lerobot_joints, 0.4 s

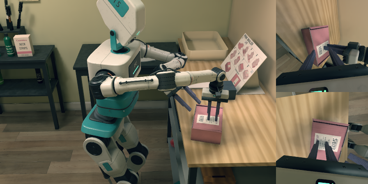R joints 103 -2 -115 52 -64 78 -43, 567 -4 93, 1 0 -100, -100 -2 -1, 27. L joints 70 22 -80 130 -154 103 1, 462 21 139, 75 -12 -65, 66 2 75, 60. Torso joints 339. Base. Camera 563 -1318 1031, -25 82 -52, 96 28 -3
{"right_j1.pos": 102.6, "right_j2.pos": -1.8, "right_j3.pos": -115.4, "right_j4.pos": 51.8, "right_j5.pos": -64.1, "right_j6.pos": 77.9, "right_j7.pos": -42.9, "right_grip.pos": 21, "left_j1.pos": 69.5, "left_j2.pos": 22.3, "left_j3.pos": -80.5, "left_j4.pos": 130.5, "left_j5.pos": -154.5, "left_j6.pos": 102.9, "left_j7.pos": 0.6, "left_grip.pos": 47, "t1.pos": 338.6, "forward.pos": 0.0, "left.pos": 0.0, "turn_left.pos": 0.0}

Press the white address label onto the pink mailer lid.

{"right_j1.pos": 105.5, "right_j2.pos": 1.2, "right_j3.pos": -115.2, "right_j4.pos": 60.8, "right_j5.pos": -63.7, "right_j6.pos": 77.0, "right_j7.pos": -38.0, "right_grip.pos": 21, "left_j1.pos": 81.0, "left_j2.pos": 37.4, "left_j3.pos": -74.6, "left_j4.pos": 132.3, "left_j5.pos": -127.2, "left_j6.pos": 97.9, "left_j7.pos": -0.6, "left_grip.pos": 47, "t1.pos": 341.0, "forward.pos": -0.1, "left.pos": -0.1, "turn_left.pos": 0.0}
